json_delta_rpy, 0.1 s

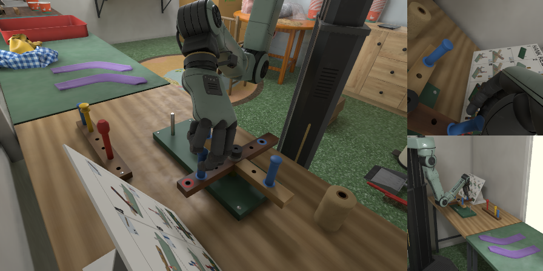R 128 521 135, 16 21 -97, -69 72 4, 31, tips 20 31 149, 31 81 150, 8 82 150, -13 49 79. Base. Camera 23 869 448, 23 -77 -59, -94 -32 5

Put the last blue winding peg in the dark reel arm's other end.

{"arm": {"position": {"x": -1.4, "y": -2.5, "z": 10.4}, "grip": 0.28, "index": {"index_x": 0.0, "index_y": 0.9, "index_z": 0.0}, "middle": {"middle_x": 1.0, "middle_y": 0.8, "middle_z": 0.0}}}
